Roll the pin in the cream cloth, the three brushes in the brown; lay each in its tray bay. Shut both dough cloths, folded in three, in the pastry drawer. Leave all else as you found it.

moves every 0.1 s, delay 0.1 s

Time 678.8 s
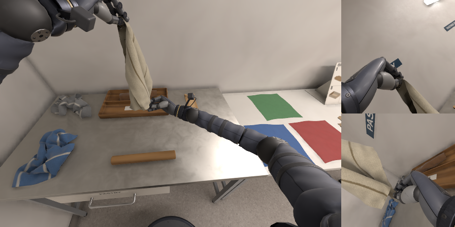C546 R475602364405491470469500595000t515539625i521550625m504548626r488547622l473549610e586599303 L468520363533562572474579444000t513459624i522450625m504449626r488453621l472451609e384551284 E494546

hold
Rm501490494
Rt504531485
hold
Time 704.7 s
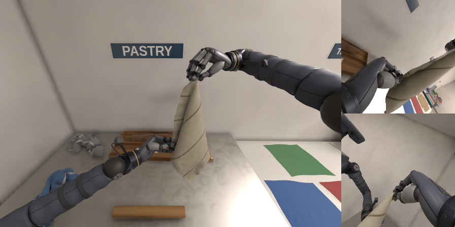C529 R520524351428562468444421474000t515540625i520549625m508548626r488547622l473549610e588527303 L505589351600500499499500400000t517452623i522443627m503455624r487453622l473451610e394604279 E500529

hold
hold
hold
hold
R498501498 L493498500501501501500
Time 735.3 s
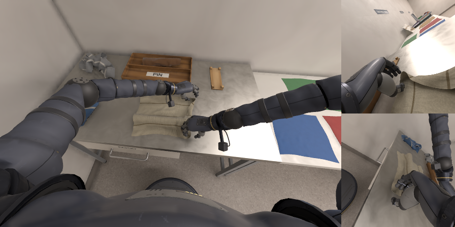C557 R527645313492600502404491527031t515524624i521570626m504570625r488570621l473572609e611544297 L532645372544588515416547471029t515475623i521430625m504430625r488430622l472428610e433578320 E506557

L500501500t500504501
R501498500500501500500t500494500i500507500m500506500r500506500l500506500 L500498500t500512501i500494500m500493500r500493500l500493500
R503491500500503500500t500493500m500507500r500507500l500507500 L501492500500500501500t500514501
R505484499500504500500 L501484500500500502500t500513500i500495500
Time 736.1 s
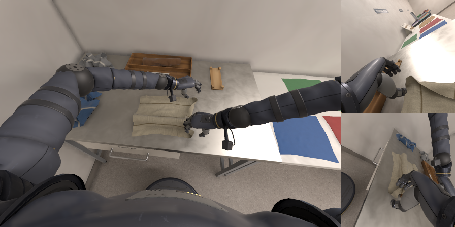C557 R530636313492600503407491536044t515517624i521576626m504576625r488577621l473579609e615538292 L533636372540590514415543470048t515487625i521424626m504423625r488423622l472421610e433566323 E506557

R507491500499505499500 L496488500498494503500
R507491501500504499500 L493488500498494503500
R507491501500505499500e503489494 L491488499498494503500
R507492500499505499500 L488489499498494503500
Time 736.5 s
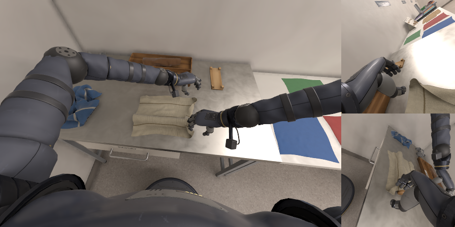C557 R533632313493600503410493543044t515517624i521576626m504576625r488577621l473579609e618534288 L531631372535593514416538462045t515483625i521424626m504423625r488423622l472421610e433556325 E506557

R507492500499505499500 L486490499498494503500
R507492501500505500500 L485490499498494503500
R507493501500505500500 L483490499498495503500
R507494501499505499500 L481491498498495503500
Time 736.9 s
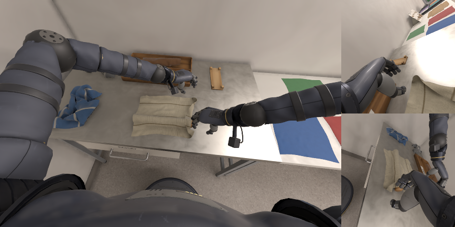C557 R536628313494600503414494550044t515517624i521576626m504576625r488577621l473579609e619530285 L525626371529594515418533453045t515483625i521424626m504423625r488423622l472421610e430546324 E506557

R507494502499505499500e503494494 L479492498498494502500
R506494502499505499500e505498493 L476492498498494502500
R506494502500505499500e506499492 L474492498498495503500
R506495502500505499500e505498493 L472492498498495503500
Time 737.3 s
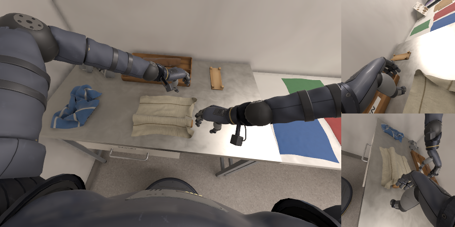C557 R539626314496600502418495557044t515517624i521576626m504576625r488577621l473579609e621528282 L515623370525596514422528445045t515483625i521424626m504423625r488423622l472421610e425538322 E506557

R506496502500505499500e504498494 L471494498498494503500
R506496503499505499500e505499494 L469494498498494503500
R506496503499505499500 L466494497497494503500
R506496503500505499500 L464495497497494503500
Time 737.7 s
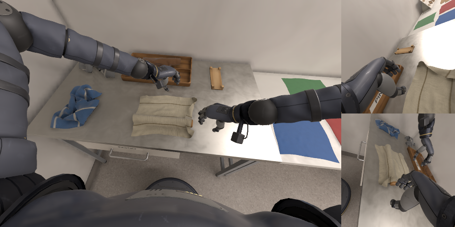C557 R542623315497600502423497563044t515517624i521576626m504576625r488577621l473579609e623527279 L502619370520597513426523437045t515483625i521424626m504423625r488423622l472421610e419530319 E506557

R505496503500505500500e505502494 L462496497498495503500
R505497503499505500500e505505494 L460496498498495503500
R505498503499505499500e504505495 L458496498498494503500e475493484
R504498504500505499500e504504496 L457497497498494503500e468500481
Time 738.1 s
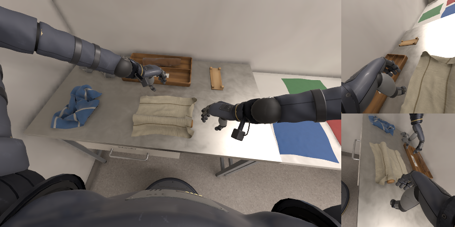C557 R545622316498600501428498569044t515517624i521576626m504576625r488577621l473579609e625528277 L485618368514598511431518430045t515483625i521424626m504423625r488423622l472421610e410523313 E506557

R503498504500504499500e504505497 L454497497498495503500e465504478
R504498504500505499500e504506497 L452498497498495503500e465507475
R504499504500505499500e503506497 L450499496498494504500e465509473
R503499504499504499500e503506498 L453499496498495503500e469509473
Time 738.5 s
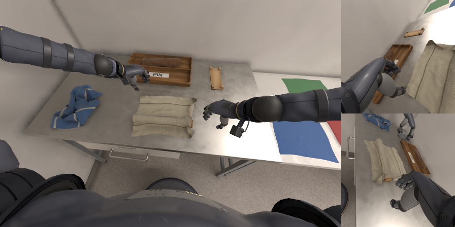C557 R547621318499600501433499574044t515517624i521576626m504576625r488577621l473579609e627530275 L465616367510599510437513424045t515483625i521424626m504423625r488423622l472421610e395525303 E506557

R503500504499504500500 L463499497498496502500e477508478
R502500503500503500500 L475500498498498502500e485506485
L489500499e493503493
L498500500500500501500e499500499
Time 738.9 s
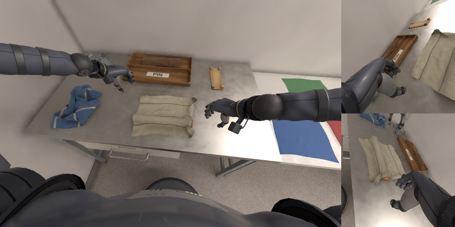C557 R548621320500600500438500578044t515517624i521576626m504576625r488577621l473579609e628533274 L448616365506600507441509420045t515483625i521424626m504423625r488423622l472421610e384529293 E506557

hold
hold
R505500500e505504494 L508501498500502500500t500492500i500507500m500507500r500507500l500505500e500505502
R511500501e508506488 L518502495500505500500t500487500i500512500m500512500r500512500l500510500e501510505
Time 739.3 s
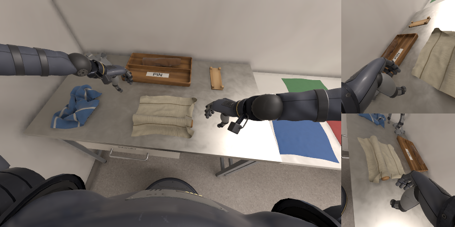C557 R548621320500600500438500578044t515517624i521576626m504576625r488577621l473579609e628533274 L447616365505600507441509420045t515483625i521424626m504423625r488423622l472421610e384529293 E506557

R517500502e511506483 L528504491500508500500t500497499i500502500m500502500r500506500l501506500e503513508
R521500502e512506479 L537505490501511499500t501490498i500505499m500502499r500506499l501507499e506515512
R521500503e511507479 L539507489501511499500t500496500i500503500m500504500e508517514
R519500503e510508481 L539508488500511500500t501491498i500507499m500504499r500503500l500503500e510519515
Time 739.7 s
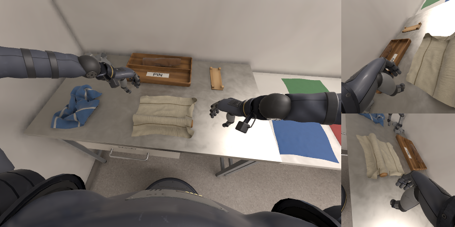C557 R555621320500600500438500578044t515517624i521576626m504576625r488577621l473579609e632535267 L459618362506600507432509427029t515475624i521431625m504430625r487432622l473430609e385534297 E506557

R517499503e509508482 L538509489500512500500t501483495i500510498m500506499e510520515
R515500502e507508484 L537510490500512499500t499501500i500501500m500502500e515516518
R513500502500499500500e505507487 L537511489500511499500t500499500i500501500m500501500e518509519
R512500503e504506490 L537511489501511499500t499510503i500495501m500499501e522506519
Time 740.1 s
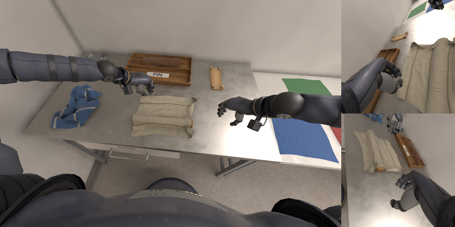C557 R562621322500600500437500578044t515517624i521576626m504576625r488577621l473579609e636539260 L476622357508600506420509440007t516461621i521441624m504436624r488435622l473433609e391542304 E506557

R509500503e503505493 L538512490501511499500
R506500503e501504497 L539513489500510500500
R506500504e501503497 L542513488500509500500
R505500504e502504496 L543515488500508499500
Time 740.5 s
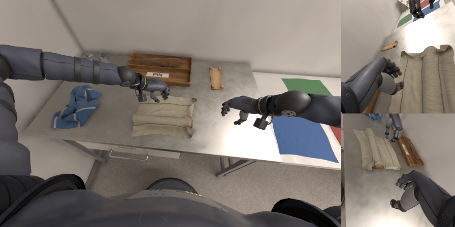C557 R566621323500600500437500577044t515517624i521576626m504576625r488577621l473579609e637541256 L493627353509599505412510454019t515470624i521436625m504435625r488435622l473433609e402545313 E506557

R504499504e501504498 L541517488500508499500
R503500503e500504500 L536519490500509500500
R502500502e500504500 L526523492500508500500
Re501504498 L515525496501507500500
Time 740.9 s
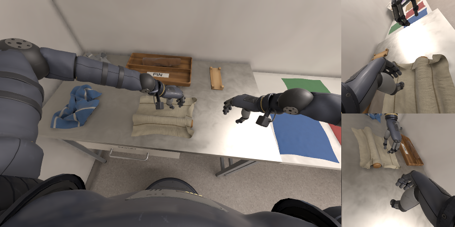C557 R568621325500600500437500577044t515517624i521576626m504576625r488577621l473579609e638543255 L511635347510599503406510466020t515470624i521436625m504435625r488435622l473433609e416550320 E506557

R500500500 L506524498
L501521499
L499512500500500499500
R500499500
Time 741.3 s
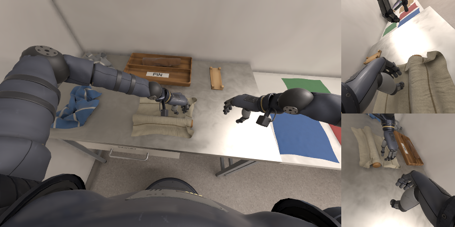C557 R568621325500600500437500578044t515517624i521576626m504576625r488577621l473579609e638544255 L515645346510599503404510472020t515470624i521436625m504435625r488435622l473433609e423556322 E506557

hold
hold
hold
hold
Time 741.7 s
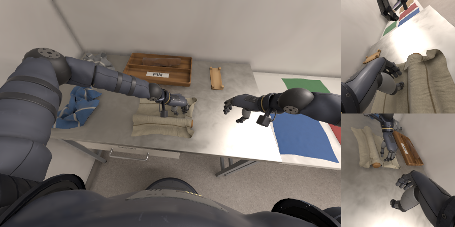C557 R569621325500600500437500578044t515517624i521576626m504576625r488577621l473579609e638544255 L515646346510599503404511472020t515470624i521436625m504435625r488435622l473433609e423557322 E506557

L500500500
L500501500
L500502499
L500502499
L500502500
L500503501
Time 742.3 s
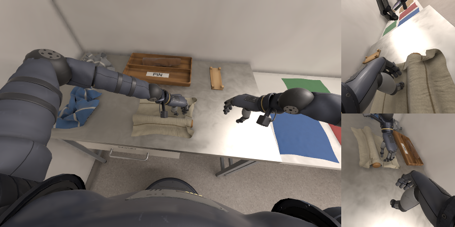C557 R569621325500600500437500578044t515517624i521576626m504576625r488577621l473579609e638544255 L515647346510599503404511472020t515470624i521436625m504435625r488435622l473433609e423557322 E506557

L500503500
hold
L500503500
hold
hold
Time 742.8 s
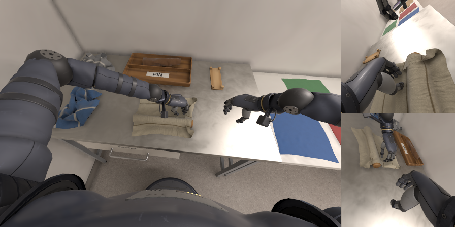C557 R569621325500600500437500578044t515517624i521576626m504576625r488577621l473579609e638544255 L515647346510599503404511472020t515470624i521436625m504435625r488435622l473433609e423558322 E506557

hold
hold
Lt501501501
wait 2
Lt501511500i500491500m500492500r500491500l500492500
L501503500499500500500t501522499i500483500m500487500r500487500l500485500
L502503501499500501500t502534498i500477500m500481500r500480500l500477499
L502503501t502542496i500477500m500478501r500475500l499477496
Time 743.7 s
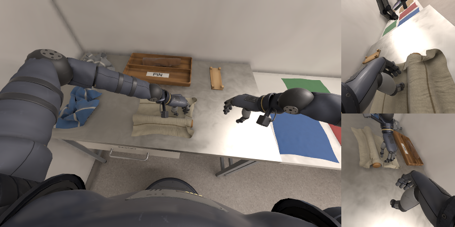C557 R569621325500600500437500578044t515517624i521576626m504576625r488577621l473579609e638544255 L516647346510599503404511472033t515476624i521427625m504428625r487428622l472425610e424557323 E506557

L501503501t501538494i500481500m500481500r500479500l500484495
L501503501t502526494m500486500r500487499l500492496
L502501501500500500500t500512496
L503501501t499502499
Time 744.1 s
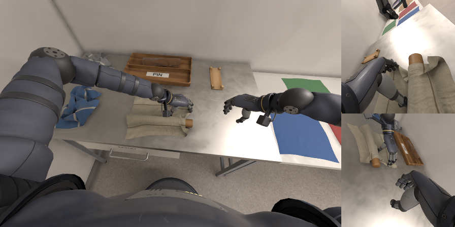C557 R569621325500600500437500578044t515517624i521576626m504576625r488577621l473579609e638544255 L516648347509600502404509472096t517521620i521401625m504404626r487402622l473404607e426557323 E506557

L503501501500500501500t498500500
L503501501t498486505i500505501m500502500r500505500l500501501
L503501501t499470509i499511502m500505500
L503502501t500460508i499517502m500509500
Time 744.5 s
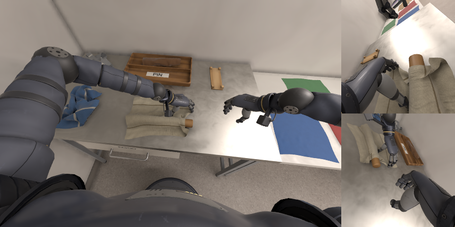C557 R569621325500600500437500578044t515517624i521576626m504576625r488577621l473579609e638544255 L518648347508600502404508472096t516520620i521401626m504402626r487402621l473404607e427557324 E506557

L503503501500501500500t501465505r500502500
L503504501t501476502i500508499m500506499r500504500l500503501
L503505502499500500500t501493500i500500498m500502499r500505500l500504502
L503504502t501503499i500496499r500506500l500504502
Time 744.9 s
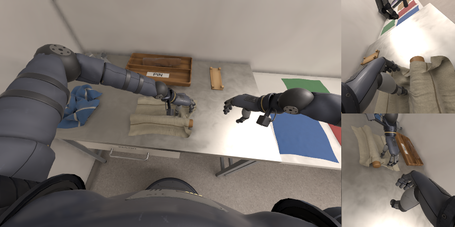C557 R569621325500600500437500578044t515517624i521576626m504576625r488577621l473579609e638544255 L519647348506600502404507473058t514488628i520418627m504411626r487407621l473406607e430555325 E506557

L503503501t501505498i500497499m500502500r500507500l500506501
L503502501t501506498i501498499m500501500l500505501
L503501501500500500500t501506499i501498500l500503500
L503501501t501503499i501500500m500502500r500504500l499502499
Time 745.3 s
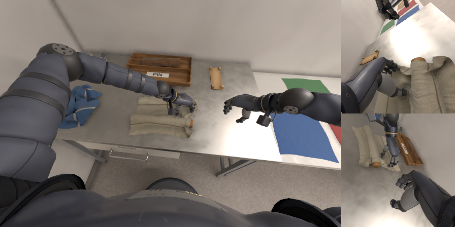C557 R569621325500600500437500578044t515517624i521576626m504576625r488577621l473579609e638544255 L521647348506600501404506473063t514492626i521416626m504413625r487415621l473415610e431555325 E506557

L503500501t500502499i500501500r500504500
L503501501500500500500t500501499
L503501501m500502500r500503500l500501499
L503502501500500501500i500501500m500502500r500503500
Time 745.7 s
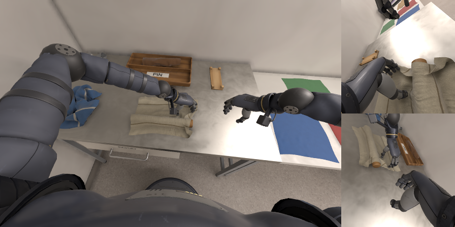C557 R569621325500600500437500578044t515517624i521576626m504576625r488577621l473579609e638544255 L522647348505600501404505473066t515496625i521416625m504414625r488419621l472418610e433555325 E506557

L503502501t500499500l500502500
L502502501i500501500
Lm500501500
L500502500i500501500r500501500l500501500
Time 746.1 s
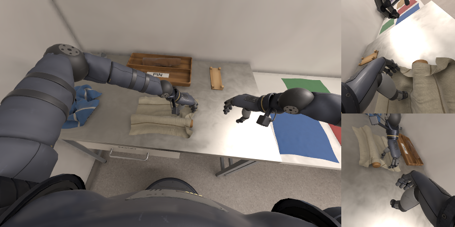C557 R569621325500600500437500578044t515517624i521576626m504576625r488577621l473579609e638544255 L523647349504600501404504473066t515497624i521416625m504416625r488421621l472419609e435556325 E506557

hold
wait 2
L499502499500502499500t500499500i500499500m500499500r500499500l500499500
L498502497501506499500t500502500i500494500m500494500r500491501l500493500
L498502496501509498500t500505500i500488500m500489500r500484500l500485498
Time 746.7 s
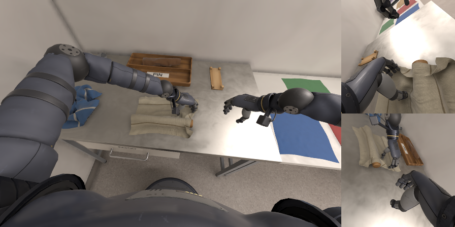C557 R569621325500600500437500578044t515517624i521576626m504576625r488577621l473579609e638544255 L523647349504600501404504474065t515497624i521417625m504417625r488422621l472420609e434556325 E506557

L498501496500510498500t500506500i500488500m500488500r500484500l500484496
L499501496500510498500t501506500r500489499
L500501497500509498500
L500502497500509498500
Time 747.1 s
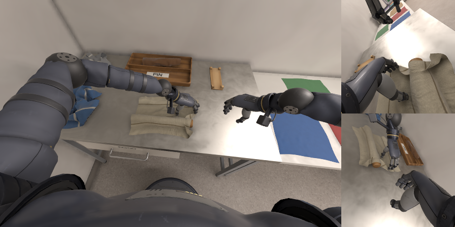C557 R569621325500600500437500578044t515517624i521576626m504576625r488577621l473579609e638544255 L523647347506600501401506488083t515503624i521404626m504404625r487405622l472404607e431562324 E506557

L500502496500510499500
L500502496500510499500
L500502496500510499500
L499502496500510499500
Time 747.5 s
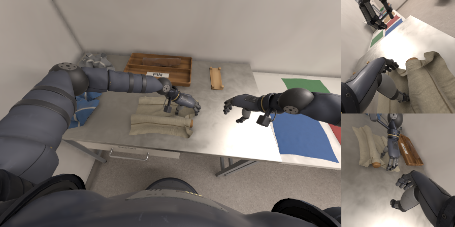C557 R569621325500600500437500578044t515517624i521576626m504576625r488577621l473579609e638544255 L524647345507600500400507502087t515505624i521404626m504403625r487403621l473404607e429568322 E506557

L500502496500510500500t500498501
L500502496500510500500t500497501
L500502496500510499500
L499502496500510499500t499496501
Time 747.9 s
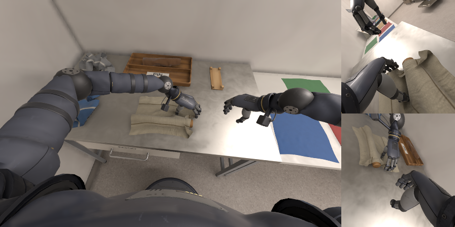C557 R569621325500600500437500578044t515517624i521576626m504576625r488577621l473579609e638544255 L524647344507600499402507517087t516506624i521404626m504403625r487403621l473404607e430572322 E506557

L499502496500510499500
L500502497499507499500
Lt499498500m500501500r500502500l499500500
L500502499500501500500t500495501i500502500m500502500r500506500l500503501
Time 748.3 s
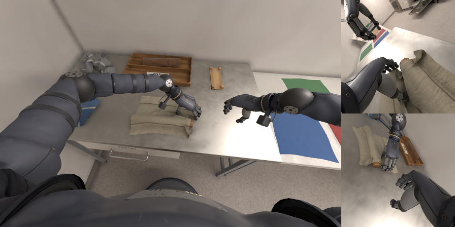C557 R569621325500600500437500578044t515517624i521576626m504576625r488577621l473579609e638544255 L524647342507600498405507530086t515505625i521404626m504403625r487403621l473404607e432574321 E506557

Lt500490501i500505500m500503500
Lt500490501m500503500
Lt500493500r500502500l499499500
Lm500502500r500503500l499499500
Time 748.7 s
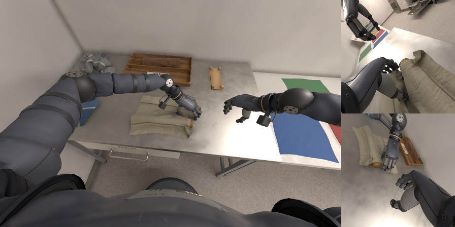C557 R569621325500600500437500578044t515517624i521576626m504576625r488577621l473579609e638544255 L524647342507600498405507531077t515500625i521408626m504406625r488408621l473410609e432574321 E506557

Lt501499500i500501500m500502500r500504500l499500500
Lm500502500l500502500
L500501500t501500500r500503500
L499497500499498499500
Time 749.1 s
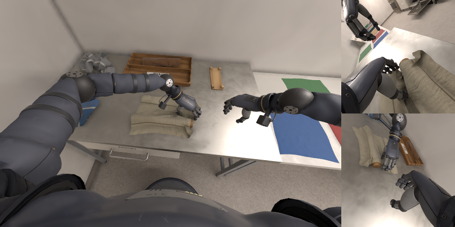C557 R569621325500600500437500578044t515517624i521576626m504576625r488577621l473579609e638544255 L524647342507600498405507531074t515498625i521409626m504408625r488412621l473411609e432574321 E506557

L499492500499497499500t500501500
L500485500500495499500
L500481500500494499500t500505499i500494500m500494500r500489500l500491497
L499481500500494500500
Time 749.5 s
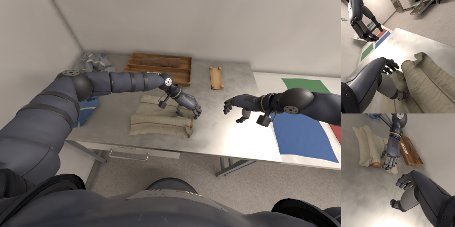C557 R569621325500600500437500578044t515517624i521576626m504576625r488577621l473579609e638544255 L524644341508600498404508526075t515499625i521409626m504409625r488414621l473412609e430572321 E506557

L500487500500496500500
hold
hold
L498498499500499500500t500494500i500504500m500505500r500505500
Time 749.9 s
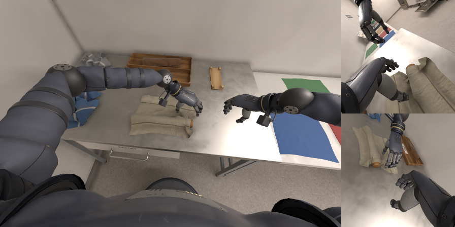C557 R569621325500600500437500578044t515517624i521576626m504576625r488577621l473579609e638544255 L524638342508600498402508520084t515503624i521403626m504403625r488403621l473403606e427568322 E506557

L495495498500498500500t500486500i500511500m500512500r500513500l500506503
L492493497500497500500t500486500i500511500m500512500r500513500
L491492496500496500500t500487500i500511500m500512500r500512500l500507503
L491492496500496500500t500488500i500511500m500512500r500512500l500512501
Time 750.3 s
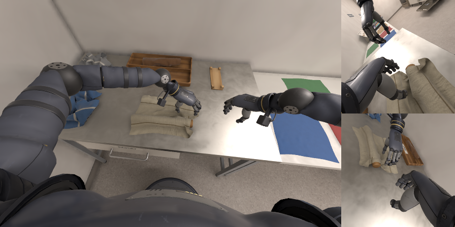C557 R569621325500600500437500578044t515517624i521576626m504576625r488577621l473579609e638544255 L522636341508600499402508518063t515492624i521413626m504413625r488414621l472407608e425566321 E506557

L491493496500496500500t500489500i500511500m500512500r500512500l500513501
L492495496500496500500t500491500i500512500m500512500r500512500l500510500
L493496496500496499500t500492500i500513500m500511500r500510500l500510500
L493496496500496500500t500492500i500506500m500505500r500505500l500510500
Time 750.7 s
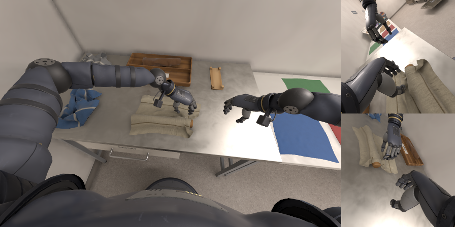C557 R569621325500600500437500578044t515517624i521576626m504576625r488577621l473579609e638544255 L518633339508600499401508511036t515478624i521426626m504428625r488429621l472421610e419562320 E506557

L493497495499496500500t500498500i500505500m500504500r500503500l500509500
L494498495500496500500t500498500
L495499496500496500500i500504500
L496498495500496500500t501491498i500506498m500503499e495491499
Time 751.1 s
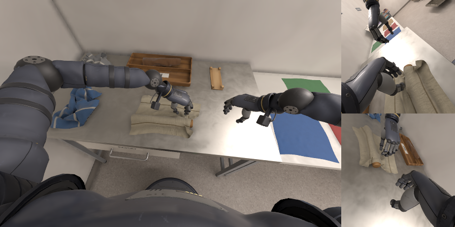C557 R569621325500600500437500578044t515517624i521576626m504576625r488577621l473579609e638544255 L515632337508600500400508505023t515473624i521435626m504435625r488435621l472432610e416560319 E506557

L496499495500495500500t500499500i500501500m500501500e495491499
L497500496500495500500t500500501i500498500e498491500
L498500495500496500500t499503501
L499500495500497500500
